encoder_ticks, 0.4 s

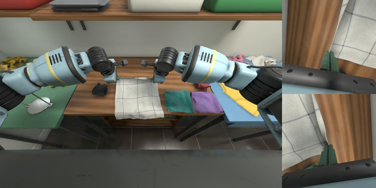R joints 110 27 -87 95 59 -75 -17, 608 -82 862, 43 9 -90, 90 -4 43, 2. L joints 108 36 -84 99 60 -74 -22, 607 144 863, 43 -9 -90, -90 -5 -43, 2. Torso joints 377. Base. Head 0 54. Camera 198 0 1268, 58 0 -81, 0 -100 0
3296,2352,1055,3130,2720,1195,1849,2,3274,2457,1088,3180,2729,1202,1794,2,377,0,0,2048,2049,2667

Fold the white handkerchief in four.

3296,2326,1061,3054,2709,1224,1807,0,3274,2430,1094,3108,2716,1230,1758,0,377,0,0,2048,2048,2666
